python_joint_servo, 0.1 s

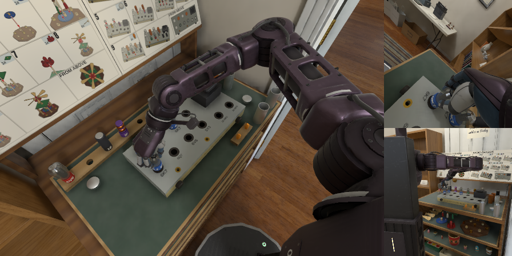R joints 85 70 -100 115 99 -45 -29, 424 -205 119, -1 0 -100, 39 92 0, 19, tips 13 22 104, 19 54 106, 5 55 105, -8 36 47, -18 35 43. Torso joints 685. Base. Camera 255 -15 614, 17 -54 -83, -96 -29 -1
arm.servo_j([1.483, 1.215, -1.737, 2.009, 1.733, -0.787, -0.504])
arm.gripper.move(0.019)
arm.move_thumb(0.013, 0.022, 0.104)
arm.move_index(0.019, 0.054, 0.106)
arm.move_middle(0.005, 0.055, 0.105)
arm.move_ring(-0.008, 0.036, 0.047)
arm.move_little(-0.018, 0.035, 0.043)
torso.move(0.685)
base.move(0.000, 0.000, 0.000)

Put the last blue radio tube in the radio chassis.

arm.servo_j([1.464, 1.211, -1.744, 2.002, 1.721, -0.769, -0.509])
arm.gripper.move(0.005)
arm.move_thumb(0.017, 0.055, 0.089)
arm.move_index(0.017, 0.035, 0.099)
arm.move_middle(0.004, 0.039, 0.098)
arm.move_little(-0.018, 0.034, 0.043)
